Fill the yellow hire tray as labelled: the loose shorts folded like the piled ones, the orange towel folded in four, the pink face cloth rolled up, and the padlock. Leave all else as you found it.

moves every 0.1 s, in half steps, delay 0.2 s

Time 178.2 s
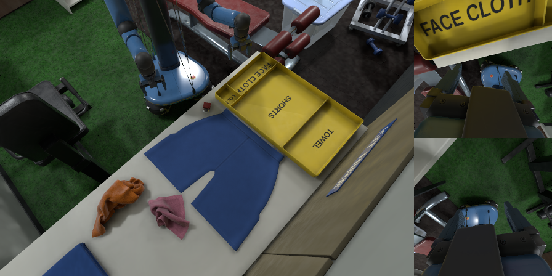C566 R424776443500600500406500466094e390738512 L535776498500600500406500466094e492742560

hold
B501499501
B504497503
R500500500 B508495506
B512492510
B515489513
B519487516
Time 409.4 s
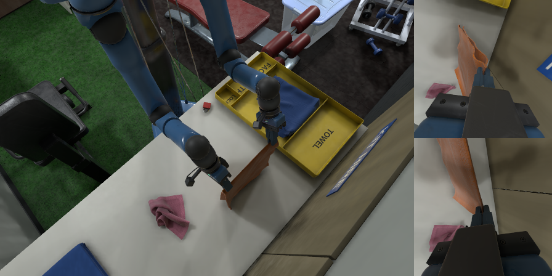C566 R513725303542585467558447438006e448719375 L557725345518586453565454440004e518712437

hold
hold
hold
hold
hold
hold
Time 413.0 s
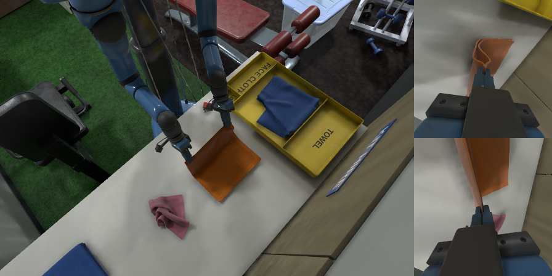C566 R472771345532584456561446442006e403729432 L515771387520581445565447445004e493732499

R479538520498500501500 L480538522496500499500
R479538520 L479538520
R481538520498500501500 L481538520
R481538520496502501500 L481538520
R481538520 L481538520498500500500
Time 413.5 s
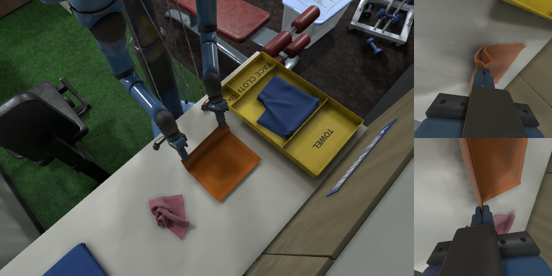C566 R466782350530583454562446443006e397726439 L509782393520580444564446446004e494731506

R481538518498500500500 L481536518
R483538519498500500500 L484536517498500500500
R486534517498500501500 L486536517
R491520510 L491522510
hold
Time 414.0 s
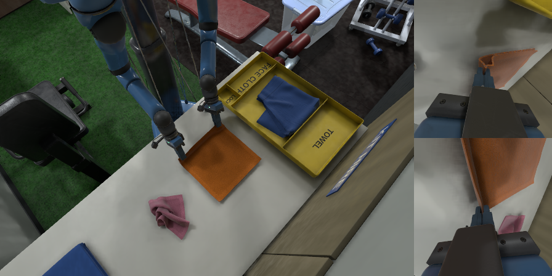C566 R461792355530582452561445444006e393724443 L505792398520579443564445447004e495730510

R498502500
hold
hold
R500498500500500500504 L500500500500500500510
L500498500500500500506
R500498500
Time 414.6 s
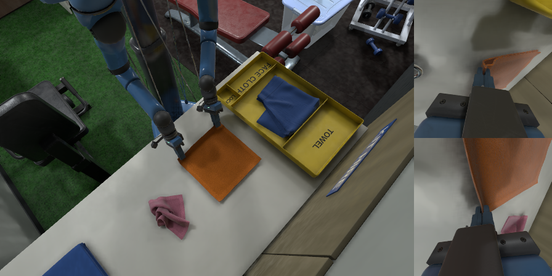C566 R461793356530582451561445444006e393724443 L504793399520580443564445446004e495730510

hold
hold
hold
hold
hold
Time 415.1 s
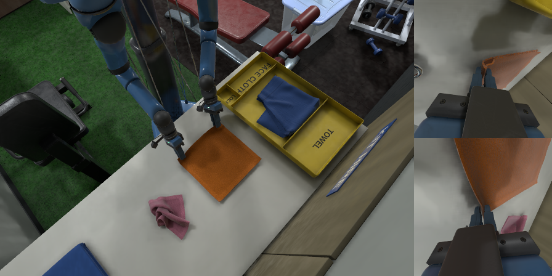C566 R461793356530582451561445444010e393724443 L504793399520580443564445446010e495730510

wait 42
R500500500500500500510 L500498500500500500510
R500498500
R500494500500500500513 L500496500500500500513
R497490503 L499490504
R496486507500500500517 L498486510500500500516
R493480511 L494482515
R490476514500500500503 L494478517498500500504
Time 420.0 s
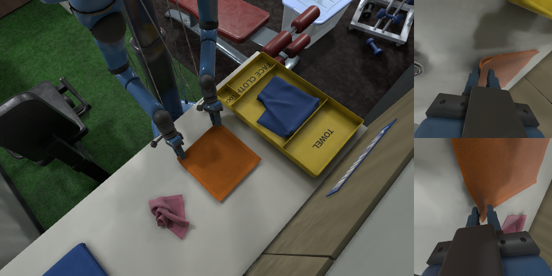C566 R460791356530582452561445444027e392723444 L504791399520580443564445446026e495730512

R492474515 L494474515
R495472511500502498503 L495472511502502499500
R499474506507510498500 L502470500507510498500
R502474500513516497500 L509470490511516497505
R505472495515518496500 L517466479514518495500
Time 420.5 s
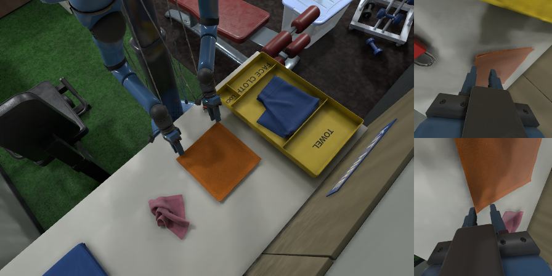C566 R458784360529583452559445441033e389721446 L503784403519580443562445444030e496729515

R505472495517520496505 L525462473514520493500
R505472495517520496500 L532462471514520495500
R507472496515520496500 L533466467514520495505
R507476498515520497500 L533472467512520495500
R507482498517520498503 L532478469512520495500
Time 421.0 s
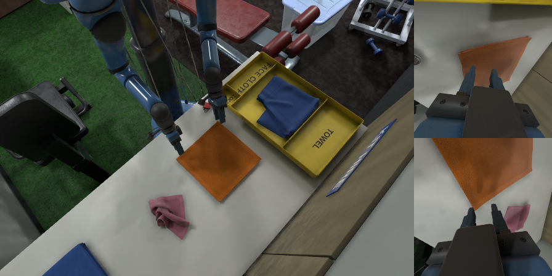C566 R460776358524589460544453423038e393724442 L510774395513586451547451427040e493732503

R507486498515522497500 L528484470512522495500
R507488498511524497500 L524490469510524494500
R506490499511524497500 L522492470508526494500
R508490502511526498503 L520492470508526494504
R509490504511526498500 L518492467508526494500
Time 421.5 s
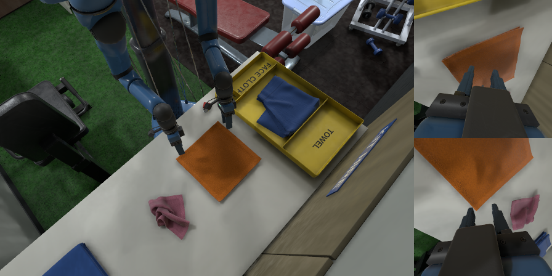C566 R462772358519593468525463410041e398727437 L517770387508590457527457414040e495733489

R509492504511524498500 L519494465508524494505
R513492505511524498500 L517494465510524494500
R513492507511526497500 L513494462510526494500
R515492508511526497500 L514494460507526496500
R516494510511526498504 L511494462507524496500
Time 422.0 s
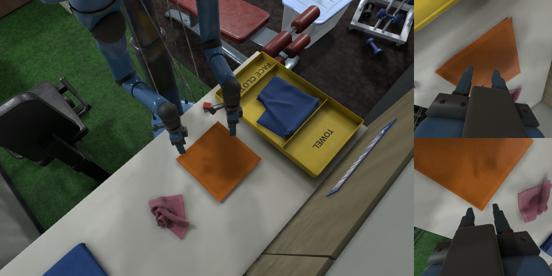C566 R465770360513596474499474404044e401729431 L522768376503593464500464407045e499731474

R518494511511526498500 L510494459508524494500
R518494512511524498505 L508494457508526494504
R520492513511524497500 L508494457508526494500
R519494515511526497500 L506496456508526494505
R521494515511526498500 L505496454507524496500
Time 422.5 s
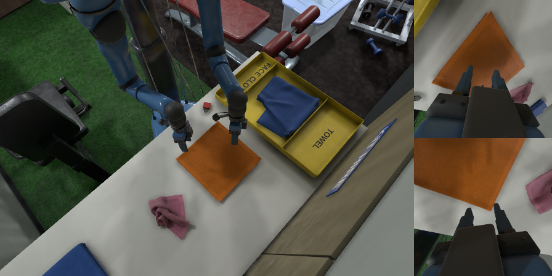C566 R470768363510597480477483404049e405731425 L525767366500595470478471407045e503727459

R522496518513524499500 L505496454507524496500
R522496518511524497500 L503496451508526494500
R522496520511526497504 L503496451508526494500
R524496520511526497500 L502498449508526494500
R526496521511524498505 L500498449508526494504
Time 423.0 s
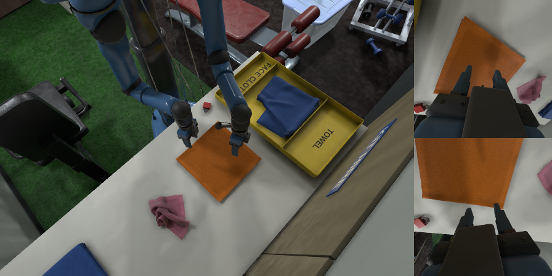C566 R476767367508599488454493412049e409732420 L526767352499597478454480413050e507718442

R526496521511524498500 L498498448507524496500
R527498523513526497506 L501498447507524496505
R527500523511526497500 L499498446508526494500
R525498523511524498500 L498498450508524494500
R515498514506514499500 L497498470505514497500
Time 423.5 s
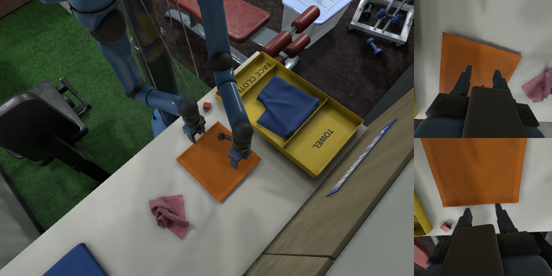C566 R483766373508600496434503425055e414732416 L526766338499599486433489426050e509703424

hold
R501500502 L500500502
hold
hold
hold
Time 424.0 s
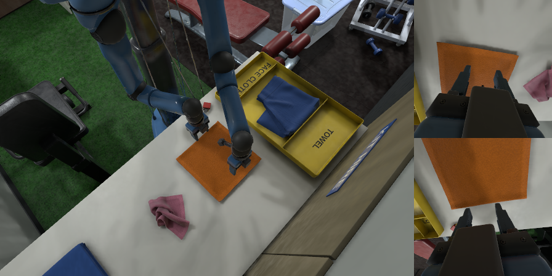C566 R485766375508600499429505430055e415732415 L526766334500599488429491430055e510696418

hold
R500502500 L500504500
R500514500e500516500 L500516500e500516500
R500530500e500534500 L500530500e500534500
R500544500e500542500 L500544500e500544500
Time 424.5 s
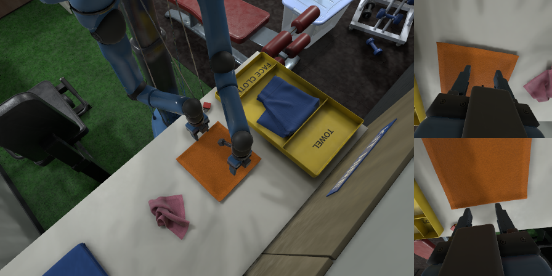C566 R485769375508600499429505430055e415734415 L526769334500599488429491430055e510697418

R500552500e498542501 L500552500e500540498
R500550500e498540501 L500550500e500540498
R500542500e500540500 L500542500e500540500
R500538502e500540500 L500536500e500540500
R500538502e500540500 L500538500e500540500
